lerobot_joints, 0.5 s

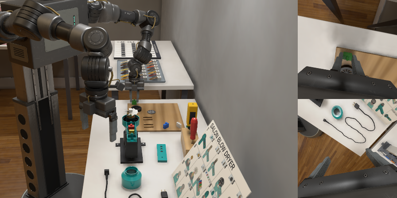R joints 110 20 -138 51 -69 39 -147, 670 -369 349, 0 0 -100, 100 -5 0, 110. L joints 62 69 -121 123 -42 -36 76, 243 410 39, 0 0 -100, 81 58 0, 27. Torso joints 852. Base. Camera 1305 -1054 900, -50 76 -43, 83 56 2
{"right_j1.pos": 110.2, "right_j2.pos": 20.0, "right_j3.pos": -137.5, "right_j4.pos": 50.9, "right_j5.pos": -69.3, "right_j6.pos": 39.5, "right_j7.pos": -147.0, "right_grip.pos": 100, "left_j1.pos": 62.4, "left_j2.pos": 68.9, "left_j3.pos": -121.0, "left_j4.pos": 122.9, "left_j5.pos": -41.6, "left_j6.pos": -35.9, "left_j7.pos": 76.0, "left_grip.pos": 25, "t1.pos": 851.6, "forward.pos": 0.0, "left.pos": 0.0, "turn_left.pos": 0.0}

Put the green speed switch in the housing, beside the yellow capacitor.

{"right_j1.pos": 110.0, "right_j2.pos": 19.8, "right_j3.pos": -137.7, "right_j4.pos": 50.4, "right_j5.pos": -69.2, "right_j6.pos": 39.8, "right_j7.pos": -147.2, "right_grip.pos": 100, "left_j1.pos": 71.6, "left_j2.pos": 69.2, "left_j3.pos": -119.2, "left_j4.pos": 132.6, "left_j5.pos": -56.4, "left_j6.pos": -34.7, "left_j7.pos": 90.1, "left_grip.pos": 21, "t1.pos": 851.5, "forward.pos": 0.1, "left.pos": 0.0, "turn_left.pos": 0.0}
